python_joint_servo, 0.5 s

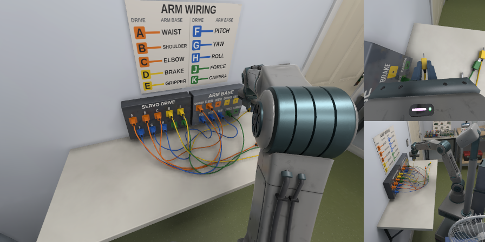R joints -13 16 -22 89 -10 47 45, 641 -107 111, 46 -29 -84, -70 -71 -14, 13. Torso joints 356. Base. Head 6 36. Camera 10 159 464, 81 9 -58, 11 -99 0
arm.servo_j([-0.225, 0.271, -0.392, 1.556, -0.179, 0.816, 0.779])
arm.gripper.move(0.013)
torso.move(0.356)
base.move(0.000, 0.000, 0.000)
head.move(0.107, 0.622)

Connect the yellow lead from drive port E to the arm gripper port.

arm.servo_j([-0.047, 0.155, -0.233, 1.545, 0.110, 0.916, 0.011])
arm.gripper.move(0.000)
